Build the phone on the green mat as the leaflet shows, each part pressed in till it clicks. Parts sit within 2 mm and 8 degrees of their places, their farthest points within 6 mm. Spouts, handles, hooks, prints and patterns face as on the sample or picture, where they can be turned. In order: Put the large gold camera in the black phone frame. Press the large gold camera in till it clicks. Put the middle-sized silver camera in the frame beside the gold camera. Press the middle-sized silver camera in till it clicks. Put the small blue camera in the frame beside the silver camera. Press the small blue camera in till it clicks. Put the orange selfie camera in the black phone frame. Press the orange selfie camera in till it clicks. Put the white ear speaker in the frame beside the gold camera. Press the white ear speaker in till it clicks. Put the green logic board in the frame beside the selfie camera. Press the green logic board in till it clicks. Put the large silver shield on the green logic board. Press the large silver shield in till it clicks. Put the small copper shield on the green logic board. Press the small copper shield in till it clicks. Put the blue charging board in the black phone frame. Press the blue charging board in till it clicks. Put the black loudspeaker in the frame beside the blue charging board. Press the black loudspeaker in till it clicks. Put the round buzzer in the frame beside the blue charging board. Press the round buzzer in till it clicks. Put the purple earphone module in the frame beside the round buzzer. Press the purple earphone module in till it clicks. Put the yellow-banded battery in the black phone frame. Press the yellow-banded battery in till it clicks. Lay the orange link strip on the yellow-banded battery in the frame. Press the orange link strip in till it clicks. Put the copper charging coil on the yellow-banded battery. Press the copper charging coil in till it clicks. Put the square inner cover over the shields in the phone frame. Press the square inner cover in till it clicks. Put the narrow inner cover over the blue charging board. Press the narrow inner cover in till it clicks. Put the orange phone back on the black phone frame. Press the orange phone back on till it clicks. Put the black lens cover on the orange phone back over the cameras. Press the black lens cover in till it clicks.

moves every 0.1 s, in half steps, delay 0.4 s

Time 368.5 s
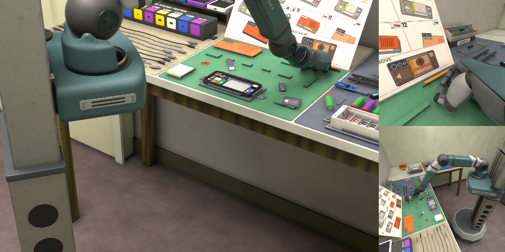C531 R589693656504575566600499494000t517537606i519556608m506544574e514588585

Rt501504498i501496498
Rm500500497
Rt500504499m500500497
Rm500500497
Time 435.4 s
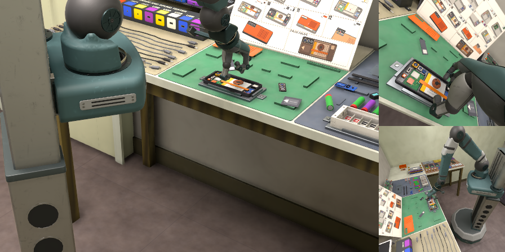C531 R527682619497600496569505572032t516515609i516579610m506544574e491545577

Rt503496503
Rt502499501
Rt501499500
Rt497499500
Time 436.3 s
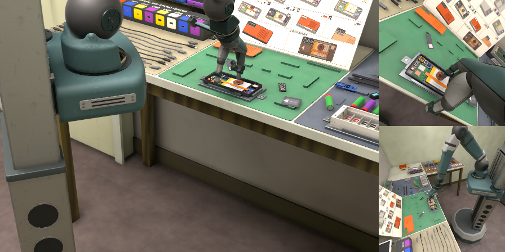C531 R523680615486598485568520570051t517502624i515591625m506544574e489542575

R500516500
R500520498
R498524498i500502501
R497528496i500504501
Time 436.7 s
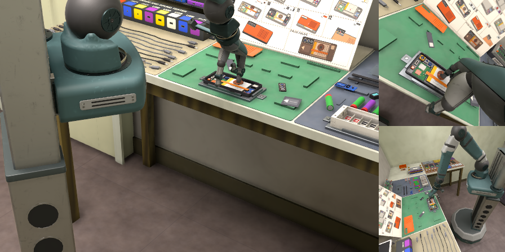C531 R523682615486598485568521570051t515502624i515591625m506544574e490543576

Ri501506501
R497528494i501508500
R497528494491500508500i502509500
Ri502510499
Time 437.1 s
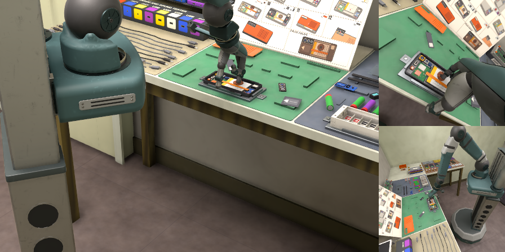C531 R523683616488598488569517570049t515502624i514588625m506544574e491544577

Ri502511499
R497524494i502512499
R497506496i502513499
R501488496491498508500t501502499i501504497
R523482492493494497500t501509493i500491484
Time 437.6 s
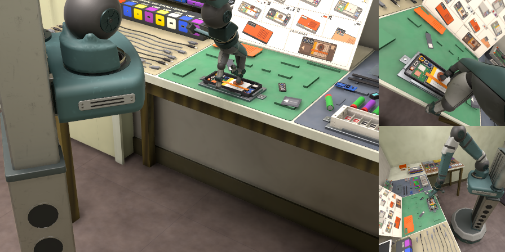C531 R523683616489599489569516571049t515502624i514587626m506544574e491545577

R544480482498488486500t501512484i500486485
R559488476498482478500t501511492i500493499
R565496475498480474500t500511496i501492501m500500498
R567500474497480472500t499501496i500498496m500500501
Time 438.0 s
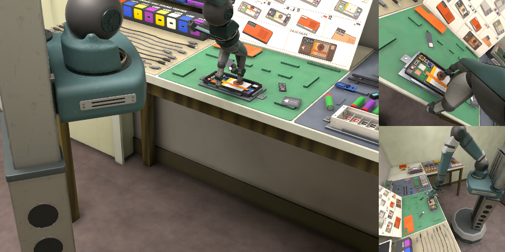C531 R524682615488598486568519571050t516503624i516592624m506544574e490543576

R564500473495480472500t499504497i501493495m500500499
R564502471493480471500t500510496i501489496m500500497
R564502473493482471500t500497497i500503497m500500501
R563502475493482471500t500498499i500501497m500500501
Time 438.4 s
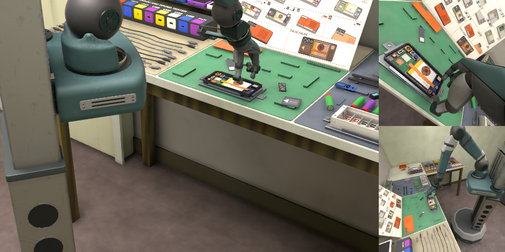C531 R536680611505599484561509579027t516519614i516577616m506544573e493543572

R562502473491482469500t500492498i499509498m500500503
R564504473489484469500t500495499m500500501
R566510472489486471500
R557530478490490477500i500501500
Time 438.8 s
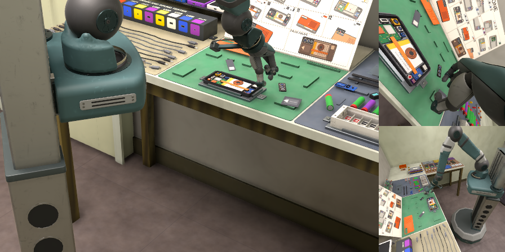C531 R550680605527594482551502586022t516521609i516573609m506543573e498546570

R544548482493494483500
R523538490496496490500
R507514495
hold
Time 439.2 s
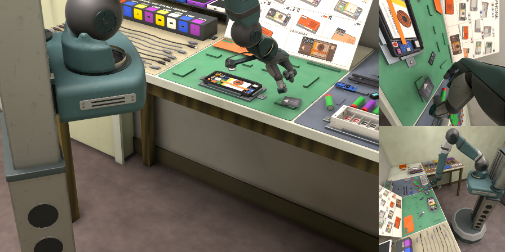C531 R564681600548585479541499591031t516515608i516579608m506544574e504550568

hold
R487512506
R475522510500496502500
R479522508
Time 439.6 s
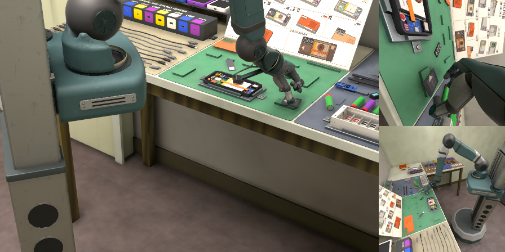C531 R569687598554582478539500592032t516515608i516579608m506544574e510557569

R492518503
hold
R500504500
hold
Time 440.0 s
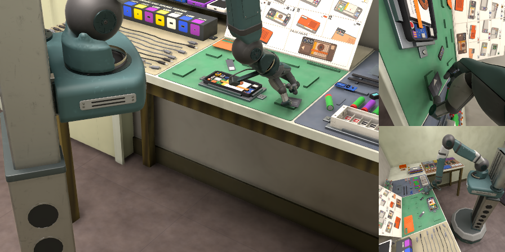C531 R565689600553582479537500593032t516515608i516579608m506544574e510559570

hold
Rt501504499i501495499
Rt500502500i500498500
R502500500t500504500i500497499m500500497
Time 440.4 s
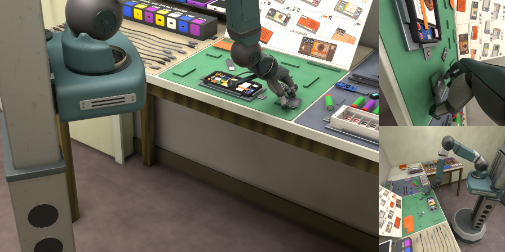C531 R565691600553582479537500593032t516515608i516579608m506544574e511560571

Rt500504499i500498499
Ri500497499m500500497
Rt500505498i500496499m500500497
R500502502502502502500t500505499m500500497
R502502502506510509500i500497500m500500497
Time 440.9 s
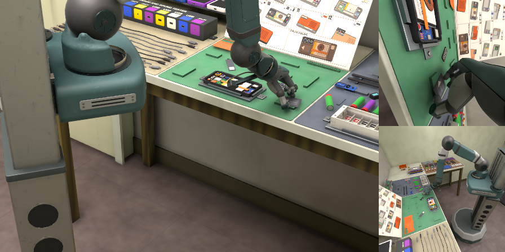C531 R565691600553582479537500593029t516516607i516576608m506544574e511561571

R504500501509518519500t500504499m500500497
R504500501512522524500t501504499
R504502501512524524500
R504502499512526522500
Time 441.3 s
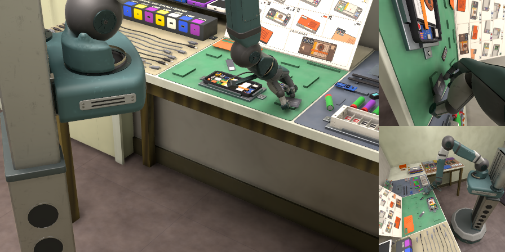C531 R565691599553582479538499593027t516517607i516575607m506544569e511561571

R504502499514526522500i500498499
R504502499516528520500
R504502499515528518500
R504502499515528518500
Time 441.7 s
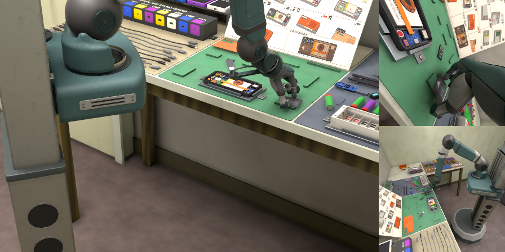C531 R565691600537591479551499586027t514517607i516575608m506544566e510559570

R504502499515530518500
R504502499517530515500
R504502499516530513500t503503499
R504502499518530513500t502501500i500499500
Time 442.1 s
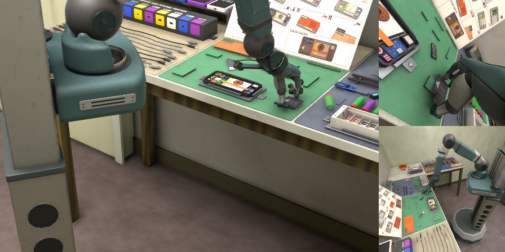C531 R565692599520597484566499575027t514517607i516575607m506544566e510558569

R504500499516528511500t501499500i500501500
R504500499511520506500t501497501i499504501
Rt502497501i499504502
hold
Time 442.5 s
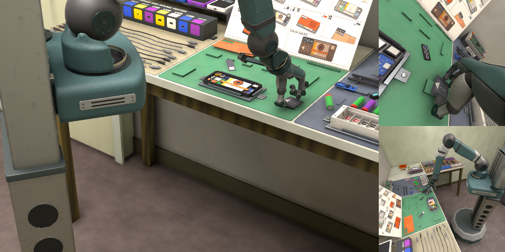C531 R564692600507599492580499560027t512517607i516575607m506544566e511558568

hold
hold
hold
hold
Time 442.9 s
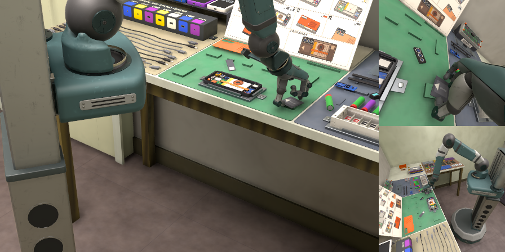C531 R564692600501600500588499548032t511514608i516578608m506544566e511558567

R500500498
Rt501500500m500500503
Rt502501500m500500505
Rm500500506
Rt502501500
R500500500496494499500
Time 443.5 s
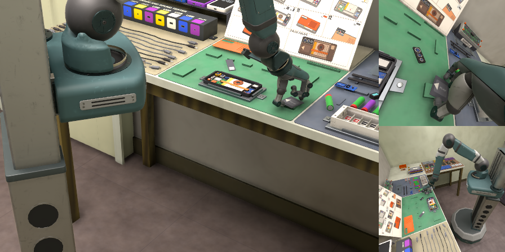C531 R565692600501600500588499548033t513513609i516579609m506544566e511558567

R500500500491486495500m500500501
R500500498486480492500
R498500498486476490500
R498500498488482492500t501505498i501495499m500500501
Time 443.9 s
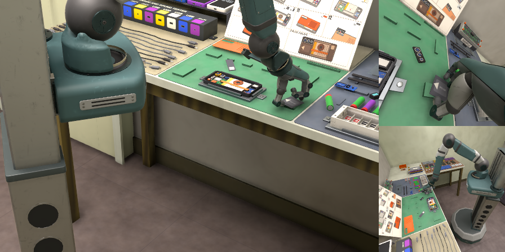C531 R565692600501600500588499548032t514514609i516579609m506543573e511558567

R500502498
hold
R500502500500500500500t500499500
R500502500t499501500i500496499m500500499
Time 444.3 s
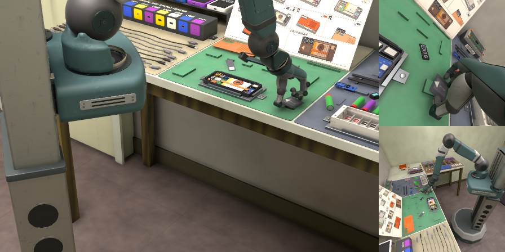C531 R565692599508599491580499560032t515515609i516579609m506543573e511558567

Rt500502500m500500497
Rt501504499i501495499
R500498498m500500497
R500494500t500504499m500500497
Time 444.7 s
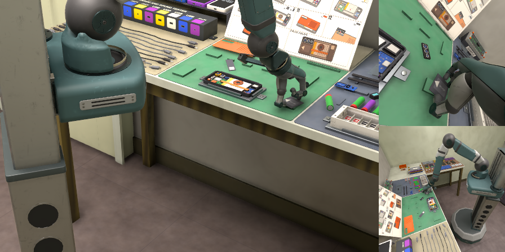C531 R565692599509599490578499562028t516517607i516576608m506543574e511558567

R498486502m500500497
R493474505500498500500
R490472504m500500497
hold
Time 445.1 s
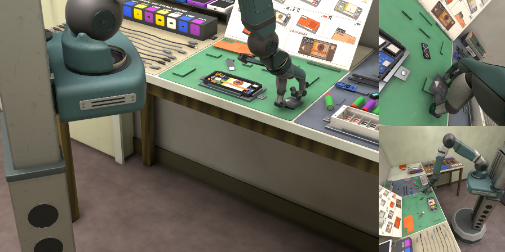C531 R565692599509599490578499562027t517517607i517575608m506544570e511558567

hold
Rm500501498
hold
R485496509500498500500
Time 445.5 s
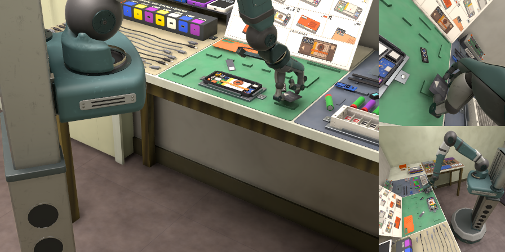C531 R563687599509599490578499563027t516517607i517575608m506544567e508554567

R460492525502494502500
R434490540503490504500
R419492550503488506500
R412498554503488508500
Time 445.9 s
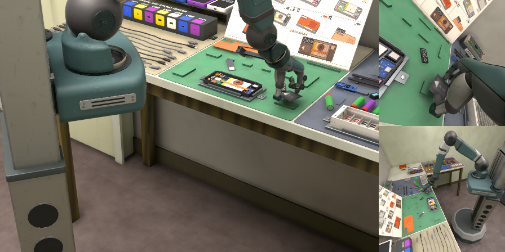C531 R563687600509599490578499563028t516517607i517575608m506545565e508554567

R408498556503486508500
R408498556503486508500
R408498556503486508500
R408498556503484508500
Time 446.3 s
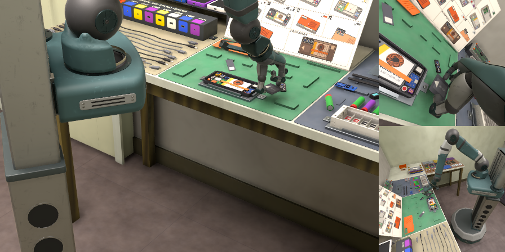C531 R549685608507599492573500568028t516517607i517575608m506545565e503551571

R408498556501484508500
R419504548501486506500
R439512535501490504500
R463512521500494502500
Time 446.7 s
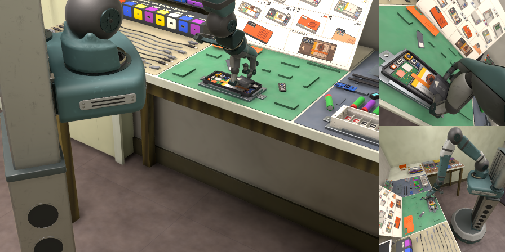C531 R531685619503600495566502575028t516517607i517575608m506545565e495548578

R482506511
hold
R498500502500500500500
hold
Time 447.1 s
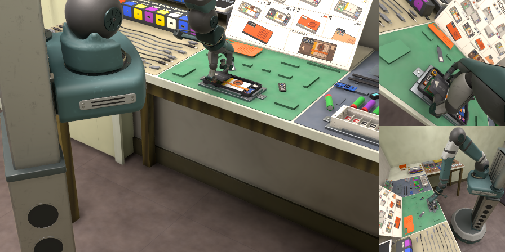C531 R517686628500600496559504581028t516517607i517575608m506545565e488548584

R500502502
R500506502502502502500
R500508502
R500510502
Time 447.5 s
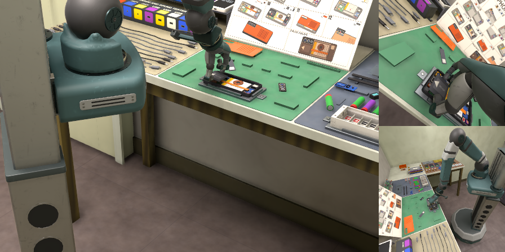C531 R515687629499600496558504581028t516517607i517575608m506545565e487549585

hold
hold
hold
Rt500503500i500496499
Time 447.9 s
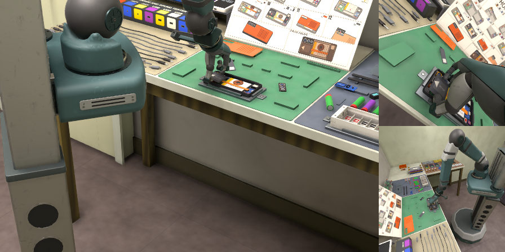C531 R515688629499600497559503581028t516517607i517575608m506545565e487550586

Rt500501500i500499500
Rt500499500i500501500
Rt500497501i500503500
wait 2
R498500500i500501500
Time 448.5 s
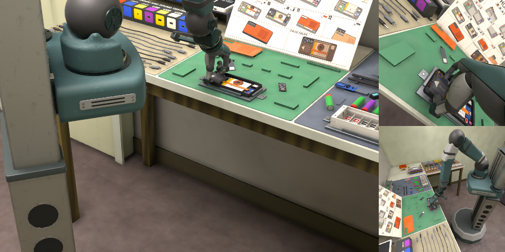C531 R515688629499600497559503581028t516517607i516575608m506545565e488550586

R498494500t499498501
R500486500
R507474507504502499500i500501500m500500502
R513466516508502497500t500497504i499506508m500499505
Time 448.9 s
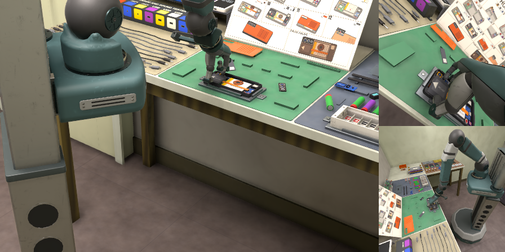C531 R516688630499600497559504581031t516515608i516578608m506545565e488550586

R520468523515504491500t500495507i499504508m500500506
R523478529520504488500t500497506i499504507m500500506
R525486528526506487500t500494510i500506511m500500505
R522490523526506487500t500494510
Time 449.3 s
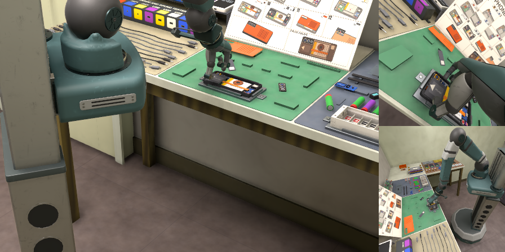C531 R516685631499600498560502580033t515514609i516579608m506544566e487548585

R512494512517504491500t500495507
Rt501498503i500502501
Rt501498501
hold
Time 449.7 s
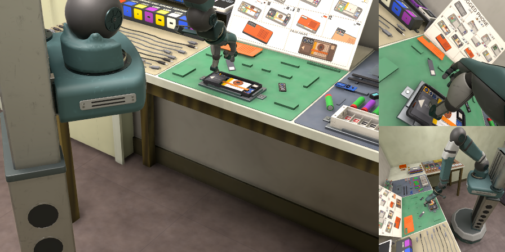C531 R521680637508599513562485577044t515507620i515589623m506544573e487548584

Rt499498500
R500506500
R500514500
R500518500
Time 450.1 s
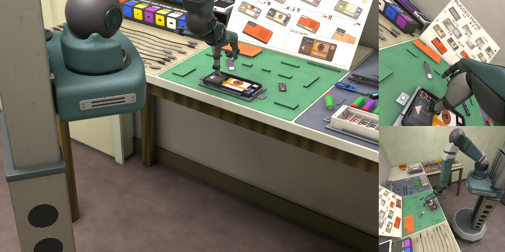C531 R523680638510598518562480576050t516503625i515591626m506544574e488549585

R500516500
R498518498t500501500
R500524500
R500530500
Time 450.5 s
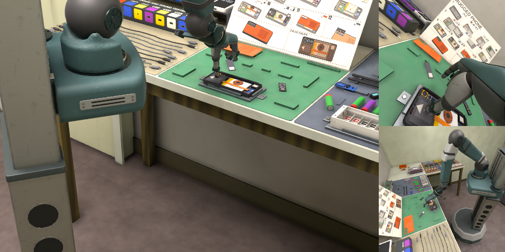C531 R522681638510598518562480576051t515502625i515592625m506544574e488550586

R500534498
hold
Rt502500500
R502532500505500495500
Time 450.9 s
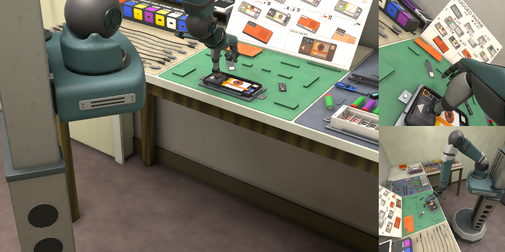C531 R522682638510598517562481576052t514501624i515592625m506544574e489551587

hold
R502528498t503500501
R504510497
R504490499t503501500i500497497
